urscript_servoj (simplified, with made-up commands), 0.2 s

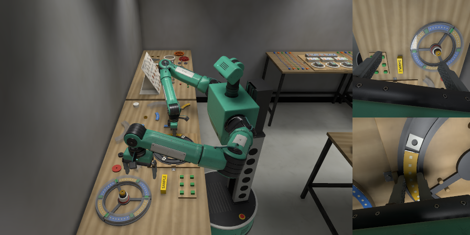R joints 109 37 -121 135 -93 65 -75, 381 -139 40, -1 1 -100, 19 98 0, 23. L joints 128 54 -113 76 -71 104 -92, 619 457 339, 0 0 -100, 93 -38 0, 110. Torso joints 597. Base. Camera 577 1145 1104, -13 -80 -58, -99 17 -1
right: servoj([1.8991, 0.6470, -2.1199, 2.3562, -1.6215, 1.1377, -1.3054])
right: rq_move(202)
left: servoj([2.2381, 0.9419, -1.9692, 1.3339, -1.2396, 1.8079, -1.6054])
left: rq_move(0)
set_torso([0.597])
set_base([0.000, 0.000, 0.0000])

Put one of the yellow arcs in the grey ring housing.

right: servoj([1.8942, 0.6455, -2.1221, 2.3546, -1.6283, 1.1364, -1.3033])
right: rq_move(255)
left: servoj([2.2377, 0.9413, -1.9693, 1.3330, -1.2396, 1.8079, -1.6058])
set_base([0.000, 0.000, 0.0003])
